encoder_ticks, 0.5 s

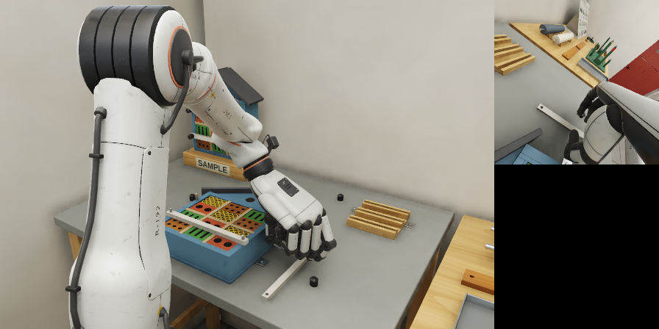R joints -32 13 112 -61 87 101, 511 125 854, 0 0 -100, 19 -98 0, 22, tips 24 36 155, 24 97 157, 9 61 105, -14 57 93, -30 55 85. Torso joints 392. Base. Camera -73 -354 1384, 63 67 -39, 73 -69 -2
1686,2193,3324,1351,3042,3198,22,24,36,155,24,97,157,9,61,105,-14,57,93,-30,55,85,392,0,0,2048

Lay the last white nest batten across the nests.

1687,2202,3333,1354,3024,3219,22,24,35,155,24,97,157,9,62,105,-14,58,93,-31,56,84,392,0,0,2048
